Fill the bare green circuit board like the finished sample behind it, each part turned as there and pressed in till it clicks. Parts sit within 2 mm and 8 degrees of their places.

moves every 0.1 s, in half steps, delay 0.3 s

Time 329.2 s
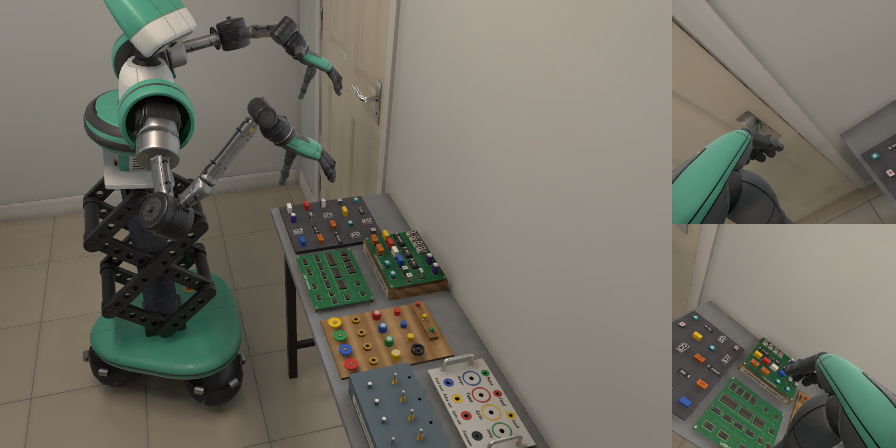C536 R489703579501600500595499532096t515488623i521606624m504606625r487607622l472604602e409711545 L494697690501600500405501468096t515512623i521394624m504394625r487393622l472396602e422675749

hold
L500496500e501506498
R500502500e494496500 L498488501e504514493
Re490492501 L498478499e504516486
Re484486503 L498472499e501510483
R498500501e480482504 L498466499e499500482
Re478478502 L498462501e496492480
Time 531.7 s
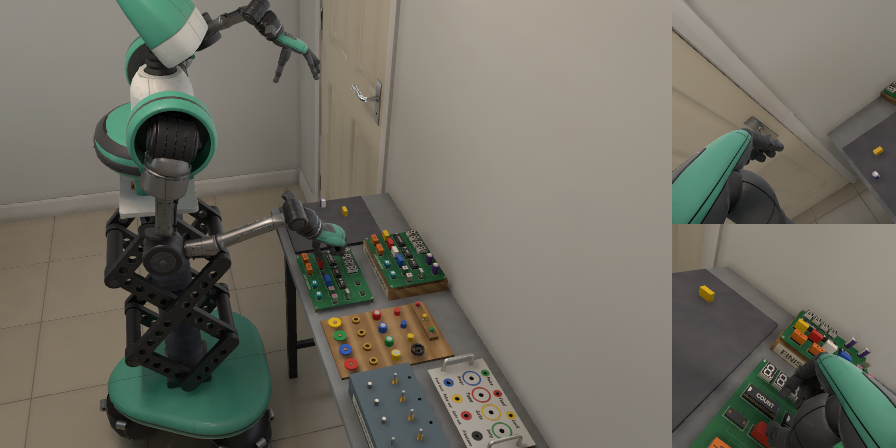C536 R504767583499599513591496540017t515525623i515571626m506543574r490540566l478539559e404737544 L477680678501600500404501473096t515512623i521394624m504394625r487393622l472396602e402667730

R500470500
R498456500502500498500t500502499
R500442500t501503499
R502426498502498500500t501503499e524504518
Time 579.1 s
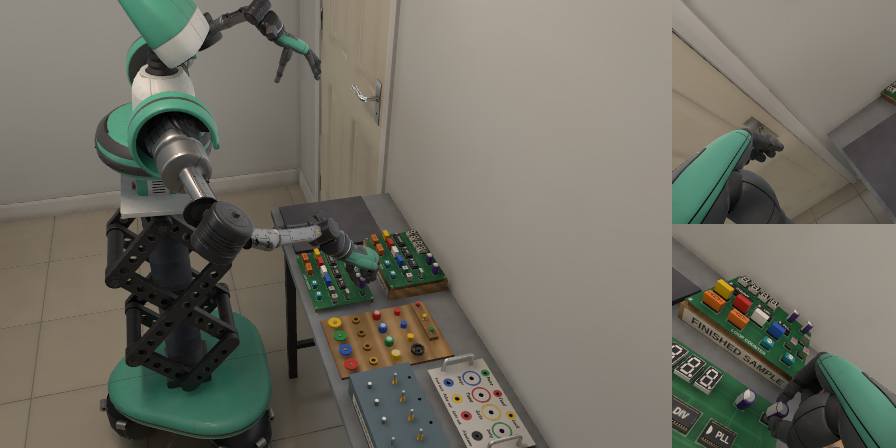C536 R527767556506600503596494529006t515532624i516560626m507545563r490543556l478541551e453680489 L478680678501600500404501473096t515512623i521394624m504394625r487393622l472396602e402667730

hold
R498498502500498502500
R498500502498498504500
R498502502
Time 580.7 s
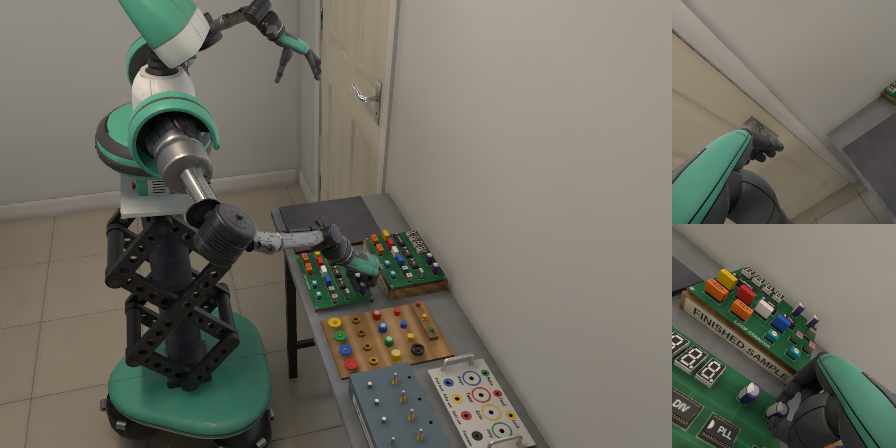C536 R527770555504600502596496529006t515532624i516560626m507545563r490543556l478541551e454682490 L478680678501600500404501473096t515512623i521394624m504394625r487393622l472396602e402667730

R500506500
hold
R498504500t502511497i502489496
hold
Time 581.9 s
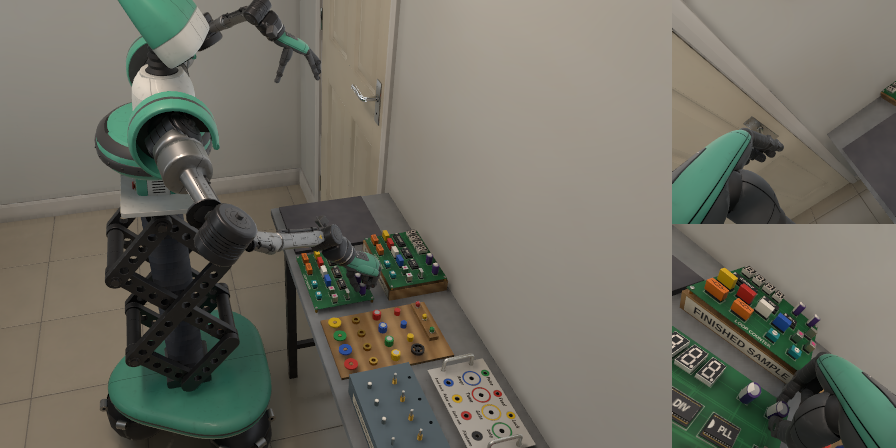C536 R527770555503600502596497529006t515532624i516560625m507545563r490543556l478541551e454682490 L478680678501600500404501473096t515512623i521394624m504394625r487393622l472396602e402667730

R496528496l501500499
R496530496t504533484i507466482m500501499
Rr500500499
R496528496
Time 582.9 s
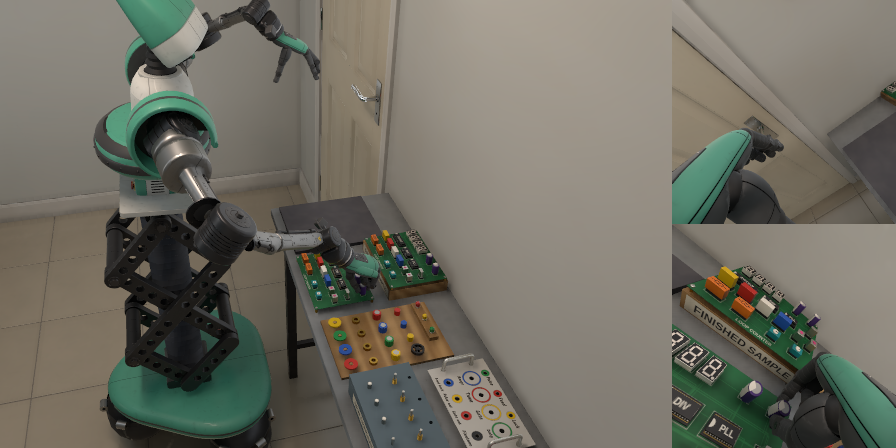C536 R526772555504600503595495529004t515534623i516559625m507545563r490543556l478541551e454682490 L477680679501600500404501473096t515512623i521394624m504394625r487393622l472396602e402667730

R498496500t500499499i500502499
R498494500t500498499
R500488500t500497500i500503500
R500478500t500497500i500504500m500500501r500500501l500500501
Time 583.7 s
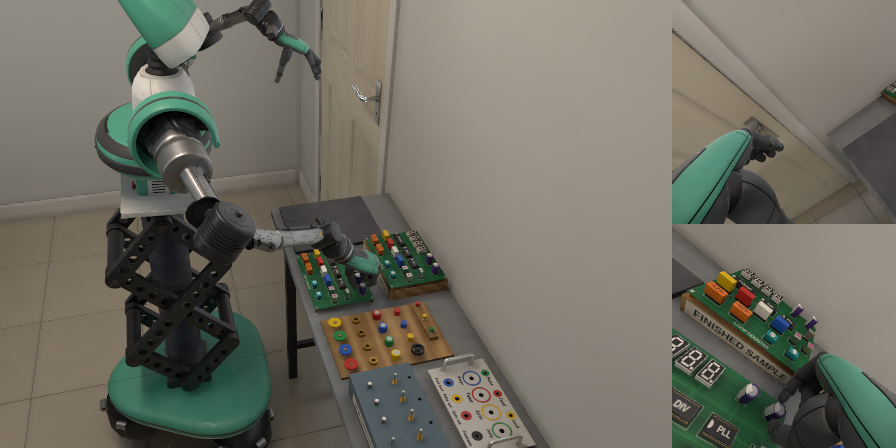C536 R526768555503600502596497529012t515528623i515566625m507545563r490543556l478541551e454680489 L478680678501600500404501473096t515512623i521394624m504394625r487393622l472396602e402667730

R482436500m499499505r500500504l501500504
R474432500500500502500m499499504r500500502l501499504
R464438499498500504500t500499500r500500502l501499503
R460446499498500504500m500500501
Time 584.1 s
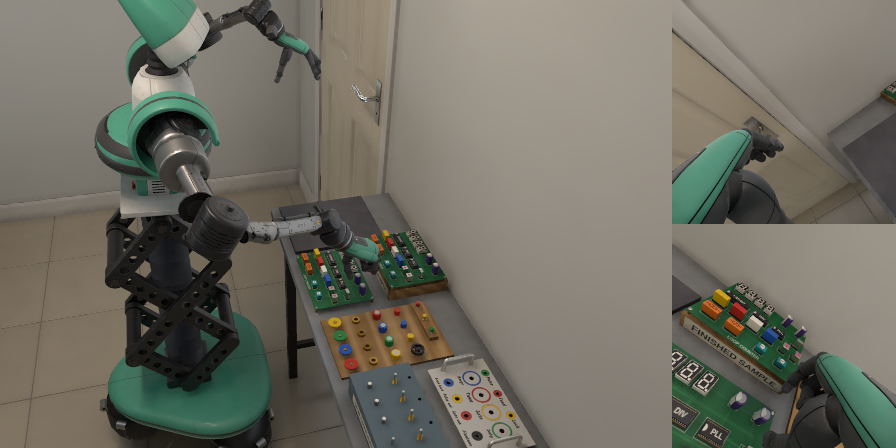C536 R525757555503600502596496529031t515515624i515579625m507544571r490540563l478540555e451676487 L478680678501600500404501473096t515512623i521394624m504394625r487393622l472396602e402667730

R458460499498500504500r500500502l500500501
R462470499500500504500
R472480500500500504500
R482488500
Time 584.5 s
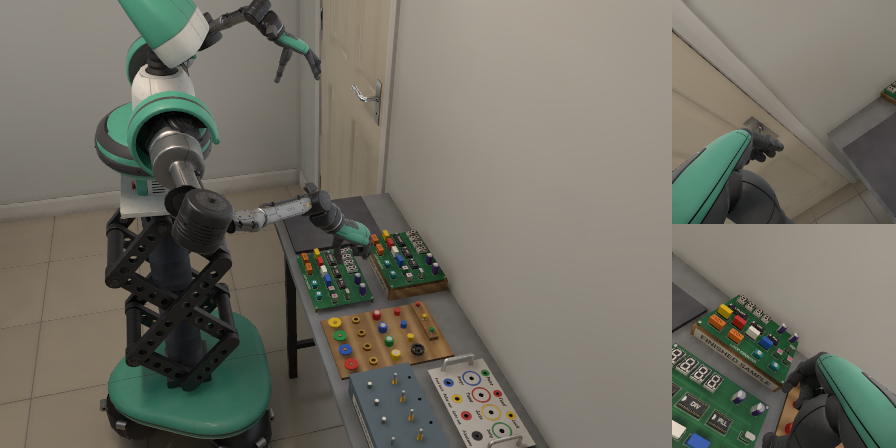C536 R518745555501600501596498529032t515514624i515579625m506544574r490541565l479539559e445669484 L478680678501600500404501473096t515512623i521394624m504394625r487393622l472396602e402667730

R490494500
hold
hold
hold
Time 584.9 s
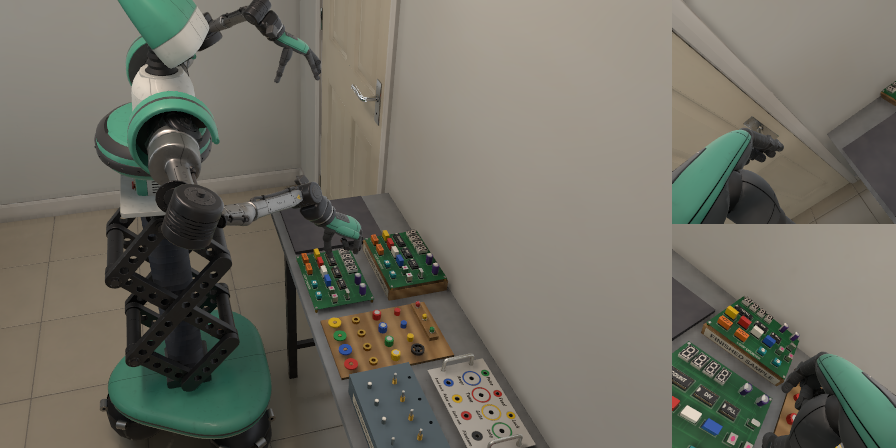C536 R512742555500600501596500529032t515514624i515579625m506544574r490541566l479539560e441666482 L478680678501600500404501473096t515512623i521394624m504394625r487393622l472396602e402667730

hold
hold
hold
hold
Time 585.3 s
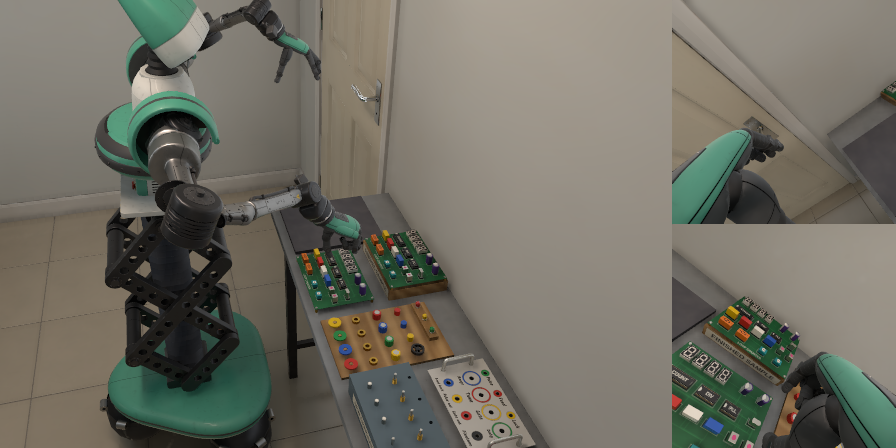C536 R512742555499600501596500529032t515514624i515579625m506544574r490541566l479539560e441666482 L478680678501600500404501473096t515512623i521394624m504394625r487393622l472396602e402667730

hold
hold
hold
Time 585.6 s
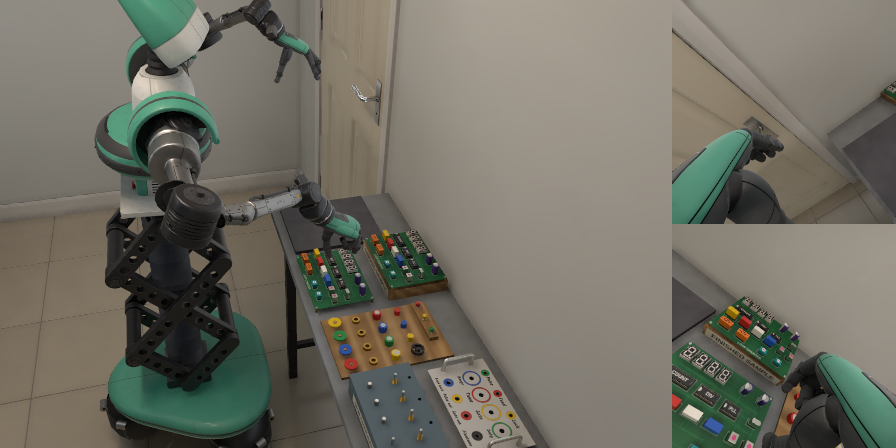C536 R512742555499600501596500529032t515514624i515579625m506544574r490541566l479539560e441666482 L478680678501600500404501473096t515512623i521394624m504394625r487393622l472396602e402667730

hold
hold
hold
hold
hold
hold
R500500500
done
